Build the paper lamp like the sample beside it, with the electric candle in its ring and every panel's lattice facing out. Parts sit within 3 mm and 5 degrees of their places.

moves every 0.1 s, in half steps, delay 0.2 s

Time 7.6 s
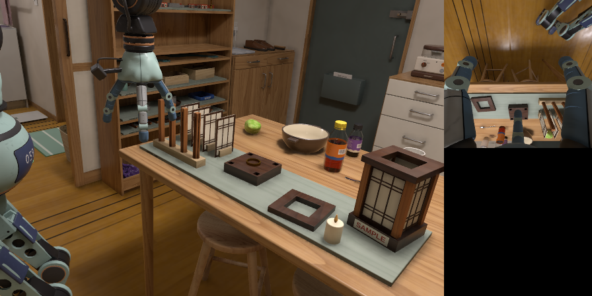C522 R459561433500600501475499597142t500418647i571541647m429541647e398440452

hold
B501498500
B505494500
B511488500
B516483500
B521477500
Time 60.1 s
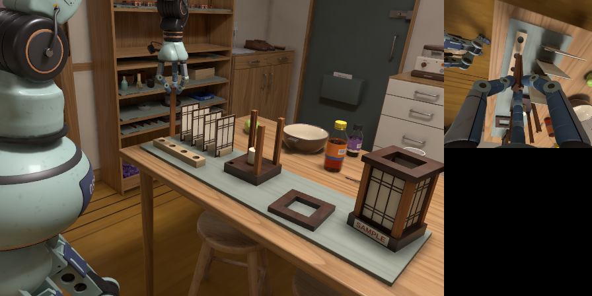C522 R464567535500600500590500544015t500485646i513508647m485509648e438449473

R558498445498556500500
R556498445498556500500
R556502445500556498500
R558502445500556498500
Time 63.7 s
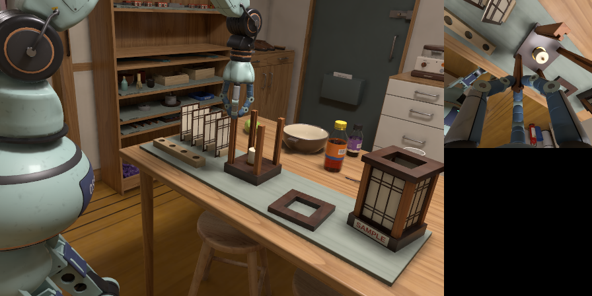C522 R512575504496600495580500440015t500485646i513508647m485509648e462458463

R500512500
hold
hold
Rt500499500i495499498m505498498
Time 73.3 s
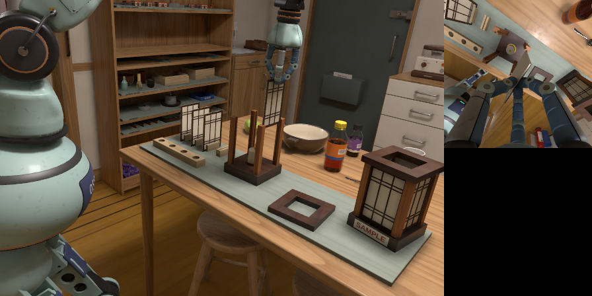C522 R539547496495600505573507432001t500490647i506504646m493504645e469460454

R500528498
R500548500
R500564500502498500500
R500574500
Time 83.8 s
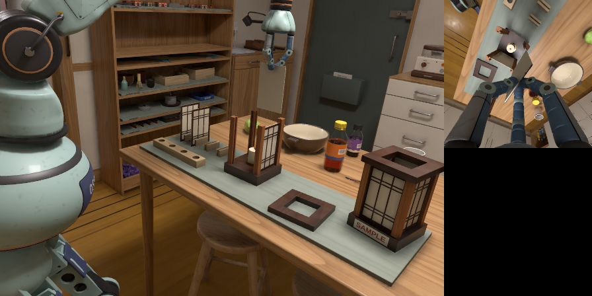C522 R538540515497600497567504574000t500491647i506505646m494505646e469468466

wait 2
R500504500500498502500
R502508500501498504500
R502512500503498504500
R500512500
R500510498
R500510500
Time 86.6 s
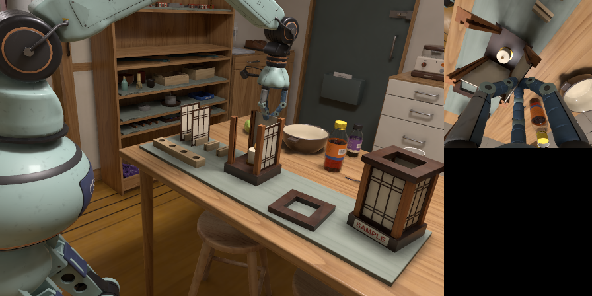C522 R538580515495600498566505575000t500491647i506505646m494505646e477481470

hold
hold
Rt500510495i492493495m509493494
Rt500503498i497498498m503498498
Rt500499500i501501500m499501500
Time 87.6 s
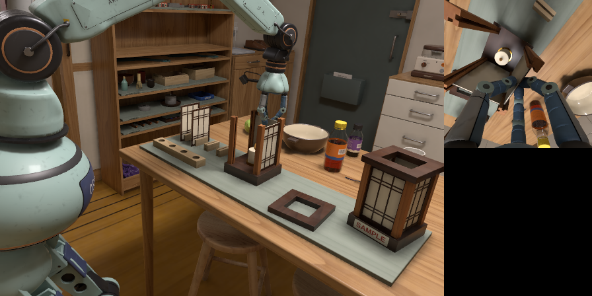C522 R538582515495600498566505575006t500488647i508507646m492507646e477482470

Rt500498500
hold
R500498500m499500501
R500488500
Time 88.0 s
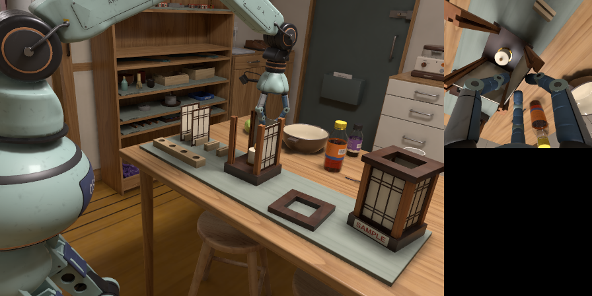C522 R538582515495600498566505575032t500475647i520512646m480512646e477482470

R500474500
R498458500
R495450505498504500500
R477458519498516500500
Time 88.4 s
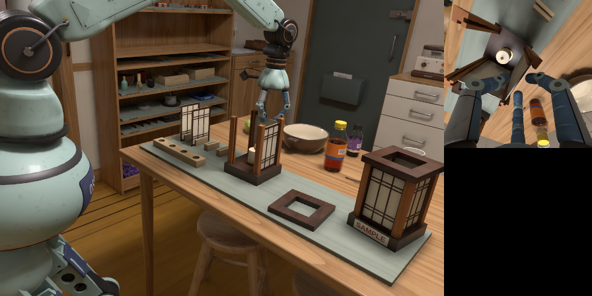C522 R538580515495600498566505575032t500476647i520512647m479512647e477481470

R460472535500526498500
R445486548499540496500
R436494554499550496500
R436502556500554498500
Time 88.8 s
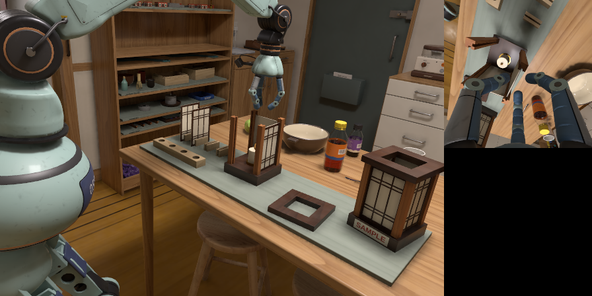C522 R532570520496600498576505564032t500476647i520512647m479512647e472475470

R438504554500558498500
R441508551500560498500
R441508549500560498500
R443508549502560498500
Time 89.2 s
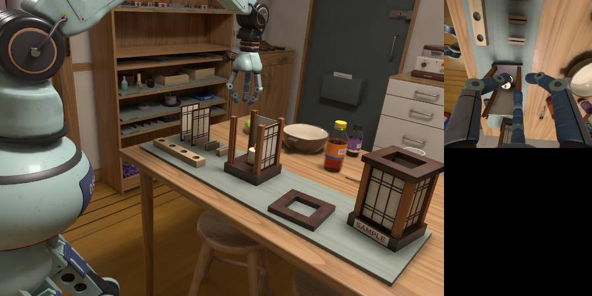C522 R518571532497600498596503527032t500476647i520512647m479512647e465471475

R443510549501562496500
R443512549502560498500
R441512551502560498500
R439516552502558498500
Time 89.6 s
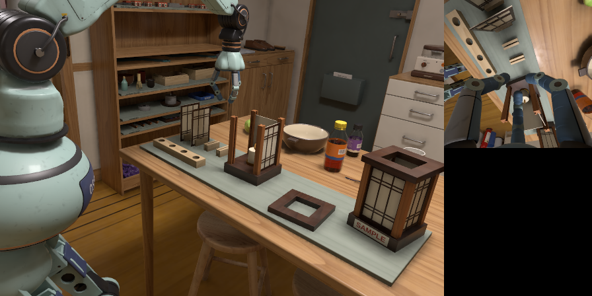C522 R505573542499600499598501482032t500476647i520512647m479512647e460470481

R438520554502556498500
R441524551502548500500
R448526544502540500500
R465528530502528500500
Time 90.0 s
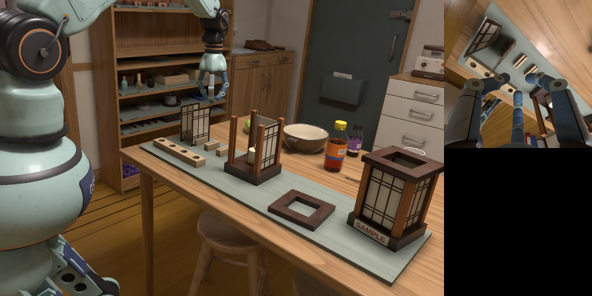C522 R493576552500600499585500447032t500476647i520512647m479512647e454472487

R481524516500514500500
R493512506500506500500
R498504502
hold
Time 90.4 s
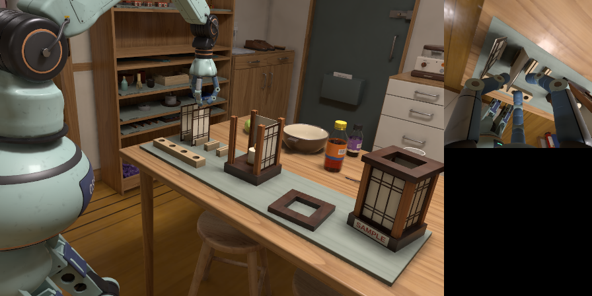C522 R485582559500600499571500430032t500476647i520512647m479512647e451475492

hold
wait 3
R500512500
R500526500
R500532500
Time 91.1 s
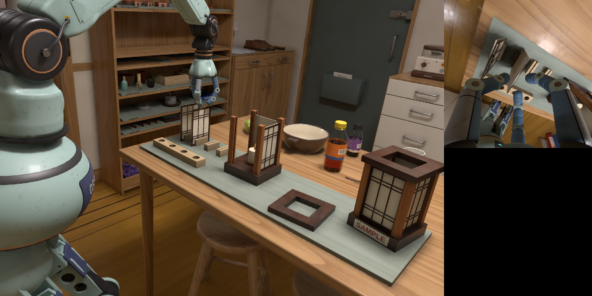C522 R485582559500600500571500429032t500476647i520512647m479512647e451475492

R500528500
R500518500
hold
hold
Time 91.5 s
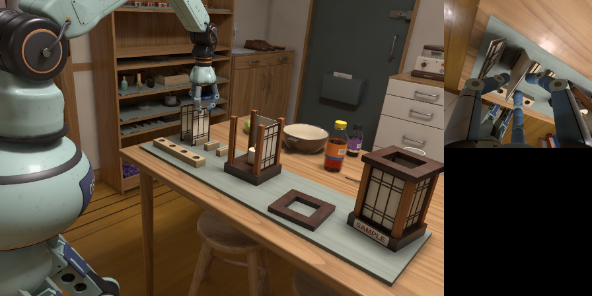C522 R485589559500600500571500429032t500476647i520512647m479512647e452478493

hold
Rt500505500i496497500m505497500
hold
Rt500505500i496497500m505497500
Rt500505500i495498500m505497500
Rt500505500i495498500m505497500
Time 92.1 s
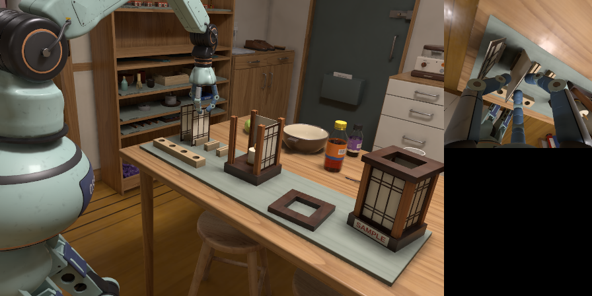C522 R485589559500600500571500429026t500479647i518510647m482511647e452479494

Rt500505500i495498500m505497500
Rt500505500i495497500m506497500
Rt500505500i495497500m506497500
Rt500505500i495497500m506497499
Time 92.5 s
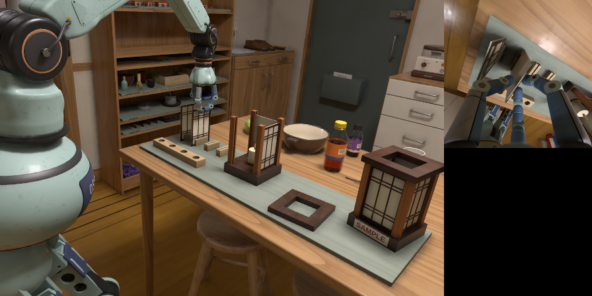C522 R485589559500600500571500429014t500485647i513508647m487508647e452479494

Rt500505500i495497500m506496499
Rt500500499i495497499m501499499
Rt500503498i496497498m503497498
Rt500508496i492494494m508494494
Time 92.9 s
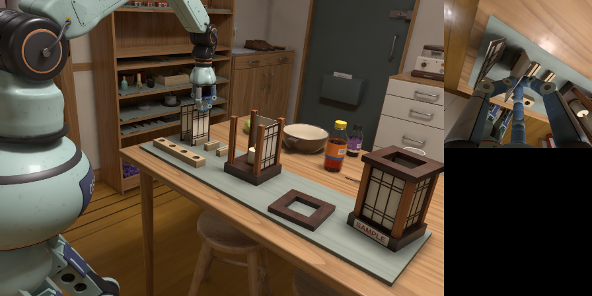C522 R485589559500600500571500429005t500489647i509506647m492506647e452479494

Rt500513494i489492491m513491491
Rt500513494i488492491m514491491
hold
R500494500t500511494
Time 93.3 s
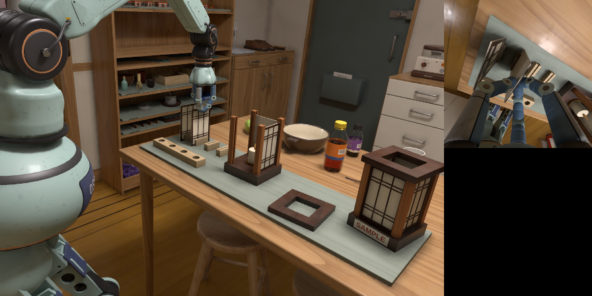C522 R485589559500600500571500429001t500490647i506504646m494504646e452479494

R500482500i488492492m512491492
R500466500
R500454500500498500500
R501450496500488500500
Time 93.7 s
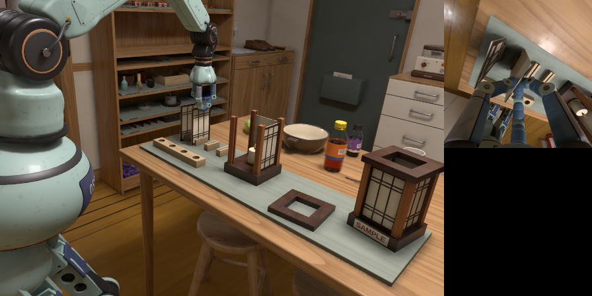C522 R485587559500600500571500429000t500490647i506504646m494504646e451478493

R505450493500474500500
R509450486498458500500
R516450478498446500500
R521452473498438500500
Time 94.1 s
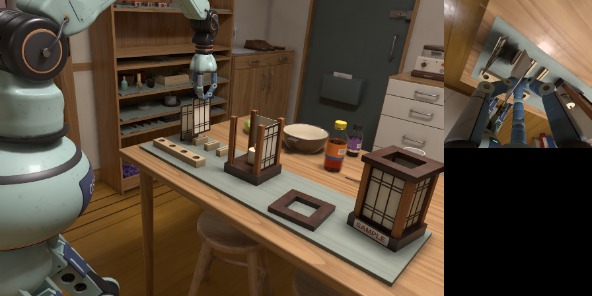C522 R485577558500600500577500437000t500490647i506504646m494504646e450472490

R522458471498436500500
R522462469498434498500
R521466471498432498500
R521470471496432501500
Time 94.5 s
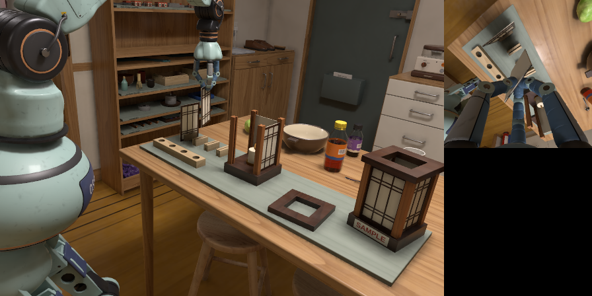C522 R489566553500600500597500476000t500490647i506504646m494504646e450466485

R522470469496432501500
R522472469498432500500
R522474471498432500500
R522476471496430501500
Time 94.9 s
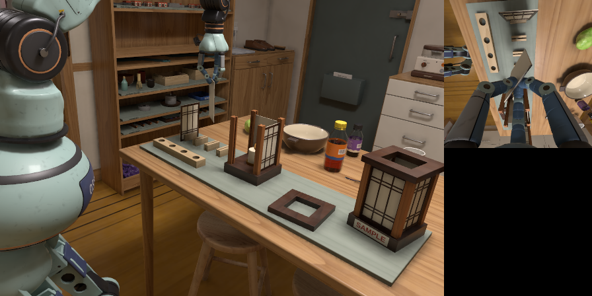C522 R494559546501600499596499527000t500490647i506504646m494504646e451462480

R522474471496430501500
R522476469496432501500
R522476469496430501500
R522476469498430500500
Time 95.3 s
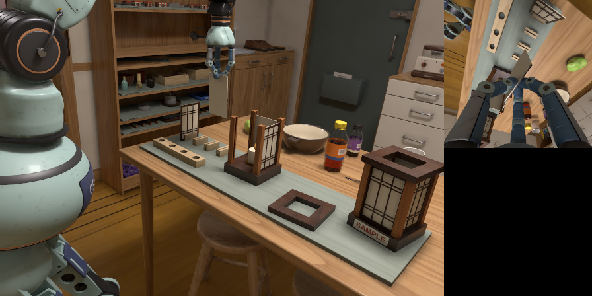C522 R499554540502600499570500571000t500490647i506504646m494504646e451458475

R522478469498432500500
R524476468496430501500
R524478466494432501500
R526476466496432501500
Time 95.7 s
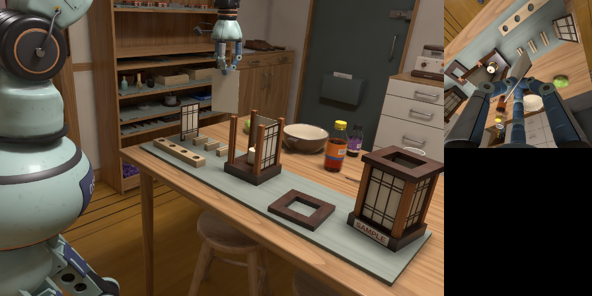C522 R504549533502600499525501597000t500490647i506504646m494504646e452455470

R527476464496432503500
R527476462496434503500t500512494m511491493
R530478459496436501500
R530480457496440501500
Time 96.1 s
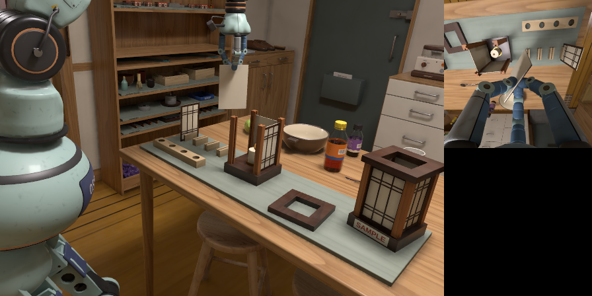C522 R510543526502600498474503597000t500490647i506504646m494504646e453453466

R530484457496446501500
R526494466498460500500
R516506478498474500500
R508510490498486500500
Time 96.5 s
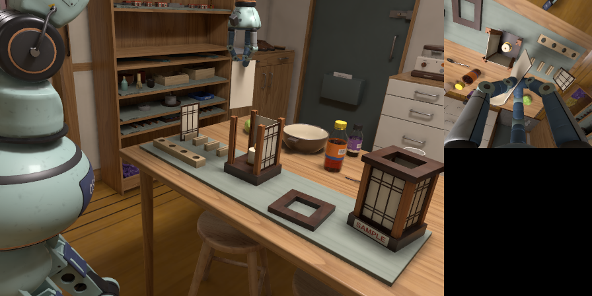C522 R516539517503600497435504576000t500490647i506505646m494504646e454451462

R504506497500494500500
hold
hold
hold
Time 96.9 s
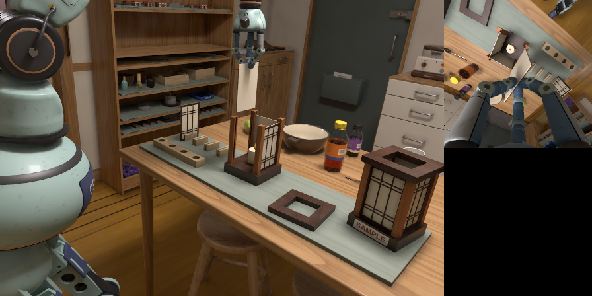C522 R519540514503600497425504566000t500490647i506505646m494504646e455451460

hold
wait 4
R500504498504500501500
R500508498507498503500
R500510498
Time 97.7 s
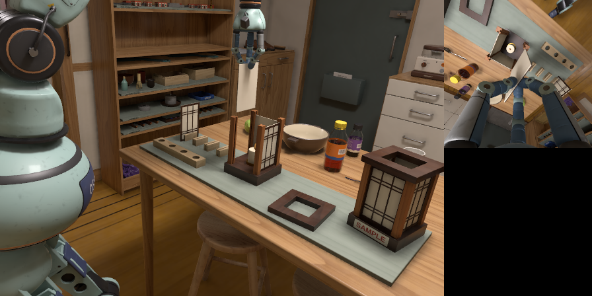C522 R519540514503600498425504567000t500490647i506505646m494504646e455451460

R500512500502500502500
R500512500
R500510500
R500510500
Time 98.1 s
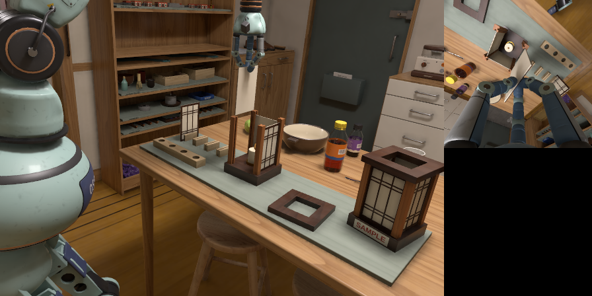C522 R519543514502600501425501566000t500490647i506505646m494504646e455451460

R500512500
R500516500
R500516500
R502510500
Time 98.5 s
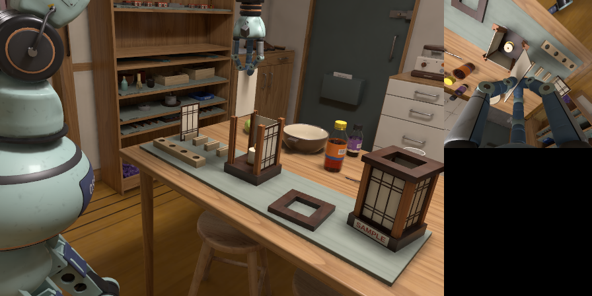C522 R519545514502600501425501566000t500490647i506505646m494504646e456452460

Rm510490493
R500500500
hold
R500502500
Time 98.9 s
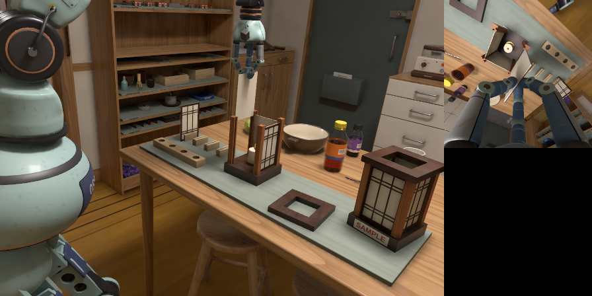C522 R519547514502600501425501566000t500490647i506505646m494504646e456453460

R500512500
R500524500
R500544500
R500564500
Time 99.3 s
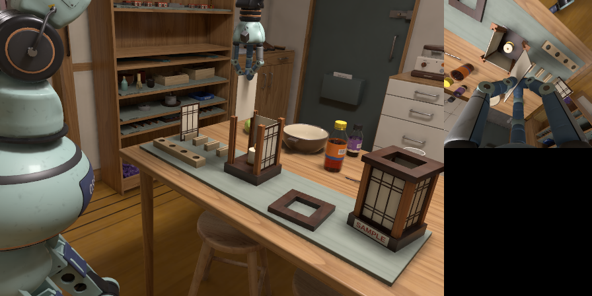C522 R519549514502600501425501566000t500490647i506505646m494504646e457453461

R500574500
R500576500
R500578500
R500576500
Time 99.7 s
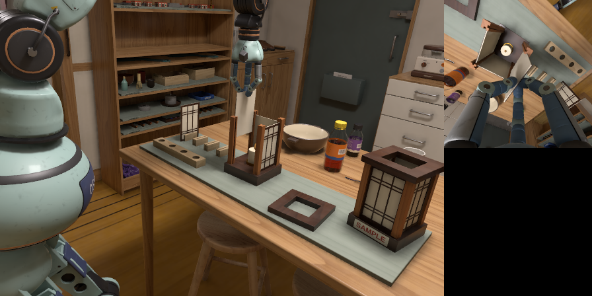C522 R519563514501600500425501566000t500490647i506505646m494504646e460457463

R500564500
R500552500
R500534500i488491491m510491493
R500518500502498500500
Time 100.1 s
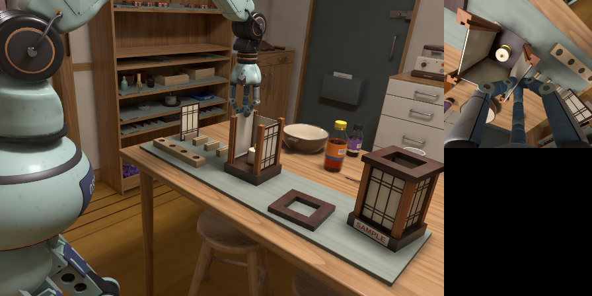C522 R519577513501600500425501566000t500490647i506505646m494504646e464463467

R500508500
hold
hold
Rt500506497i494495496m505495497
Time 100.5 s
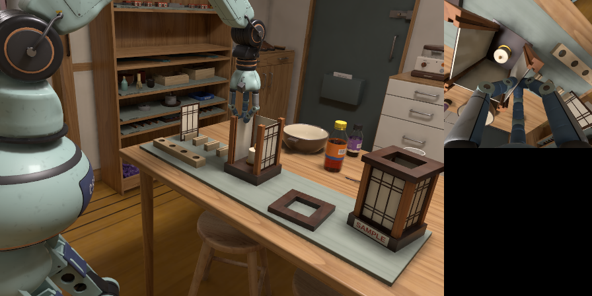C522 R519581513502600501425501566000t500490647i506504646m494504646e466465468

Rt500499500i499500500m501500500
Rt500498500i502501500m498501500
Rt500496500i504502500m496502500
Rt500491500i509505500m490505500
Rt500485499i513507500m487507500
Rt500490500
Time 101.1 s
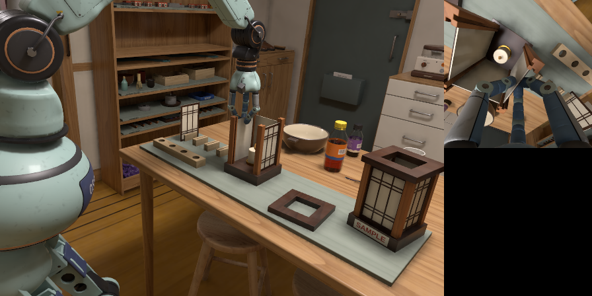C522 R519582513502600501425501566005t500487647i508506646m492505647e466465468

Rt500496500
Ri503501501
hold
R500492500
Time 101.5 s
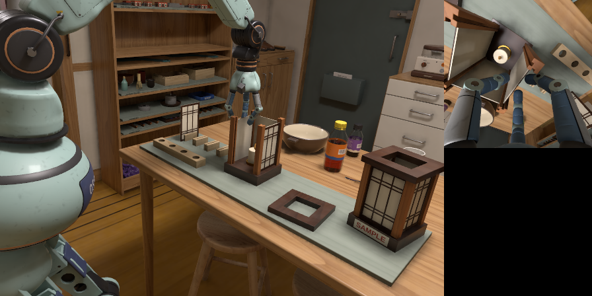C522 R519582513502600501425501566031t500475647i519512646m480512647e466465468

R500480500
R500468502
R498456502
R489456515500502500500
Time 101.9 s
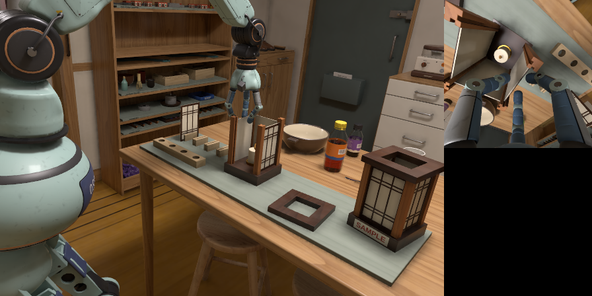C522 R519580513502600501425501566032t500476647i520512647m479512647e465464467

R474472534
R457488558
R439500580500502500500
R429510591500504500500
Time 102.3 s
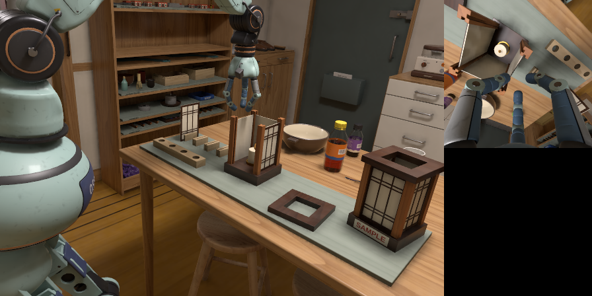C522 R516572517502600501425501566032t500476647i520512647m479512647e462461467

R426514595498504502500
R426516595500504502500
R428518595500504502500
R428520595
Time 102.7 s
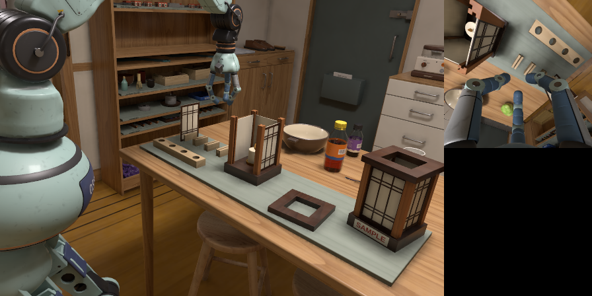C522 R501573535501600500427501568032t500476647i520512647m479512647e456463477

R426522595500504502500
R429522591
R437520581
R452514563502502500500
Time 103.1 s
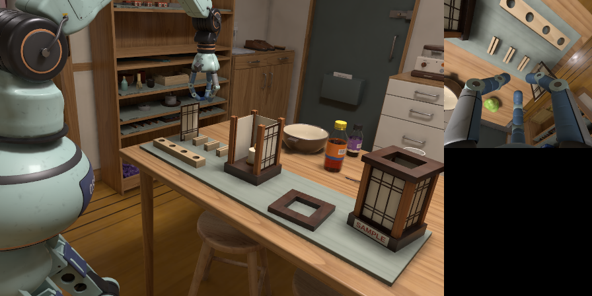C522 R485577556501600500429501570032t500476647i520512647m479512647e450471489

R468508541
R484506522
R493502508
hold
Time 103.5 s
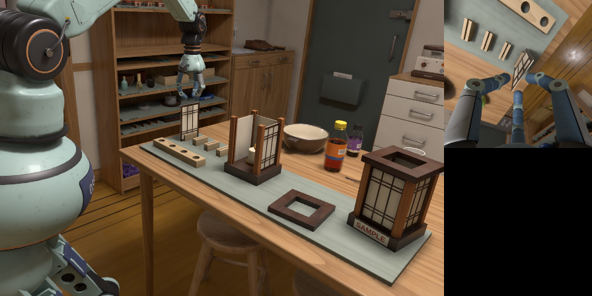C522 R474580570501600500430501571032t500476647i520512647m479512647e445479498

hold
hold
hold
hold
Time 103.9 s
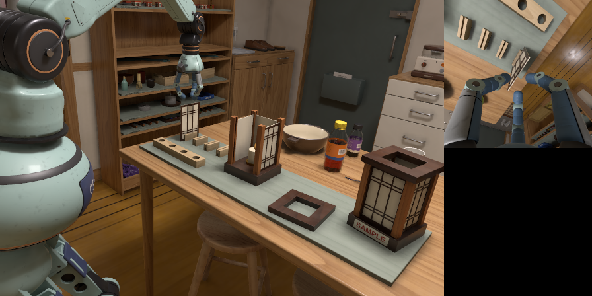C522 R473581571500600500430500571032t500476647i520512647m479512647e445479498

hold
R500508500
R500518500
R500528500
R500534498
R500530498
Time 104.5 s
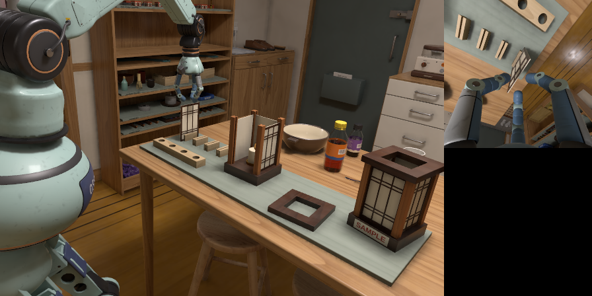C522 R473583571500600500430500571032t500476647i520512647m479512647e445480498

R500520500
R500510502
hold
hold
